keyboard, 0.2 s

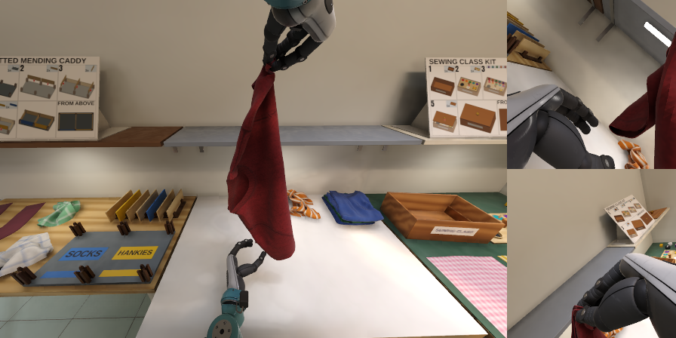R 34 -32 324, -35 47 81, 92 0 40, 0, tips 16 38 125, 21 50 126, 5 46 125. L 6 478 362, 71 4 70, 70 1 -71, 43, tips 15 -18 125, 21 -76 125, 4 -76 125. Base. Head 0 28. Camera 1368, 0 46 89, 100 0 0

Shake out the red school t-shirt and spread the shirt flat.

L> d7 r5 w3 i3 q4 l3
